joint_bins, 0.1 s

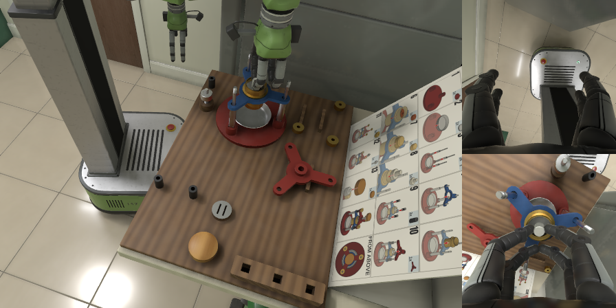R joints 23 -18 70 60 122 145 5, 446 -357 1005, 0 0 -100, -7 100 0, 13, tips 19 -14 146, 18 15 146, -18 6 143, -18 -7 143. L joints -16 -30 2 94 158 78 -96, 208 161 696, 0 0 -100, 0 -100 0, 126, tips 18 74 147, 18 -74 147, -18 -74 147, -18 74 147. Torso joints 830. Base. Camera 330 -929 1526, 6 58 -81, 100 -2 6

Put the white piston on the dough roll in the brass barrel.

128 128 129 128 127 129 128 30 128 127 128 128 129 128 128 128 128 128 128 128 128 128 128 128 128 128 128 255 128 128 128 128 128 128 128 128 128 128 128 128 128 128 128 128
